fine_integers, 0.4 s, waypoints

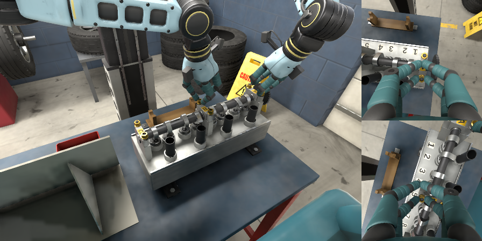R 418 75 194, -10 27 -96, 95 33 0, 0, tips 19 -9 129, 19 4 128, -19 12 131, -19 -12 131. L 462 241 196, -43 -5 -90, -12 99 0, 0, tips 19 6 129, 19 -6 128, -19 -12 131, -19 12 131. Base. Camera 796 -202 509, -66 35 -66, 48 88 0
41808,7518,19395,-16802,-23578,-2383,0,1853,-904,12900,1857,401,12780,-1857,1247,13067,-1857,-1195,13065,46151,24112,19564,1568,-26917,346,0,1853,629,12878,1857,-613,12818,-1857,-1205,13090,-1857,1210,13096,0,0,0

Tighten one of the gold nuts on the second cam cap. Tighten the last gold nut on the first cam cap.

43330,7189,19431,-26695,-13303,-3964,0,1853,-442,12632,1857,-342,12332,-1857,-317,12332,-1857,402,12351,46749,25138,19690,-10898,-23994,-3011,52,1853,127,12634,1857,173,12433,-1857,353,12321,-1857,-341,12350,8,2,1
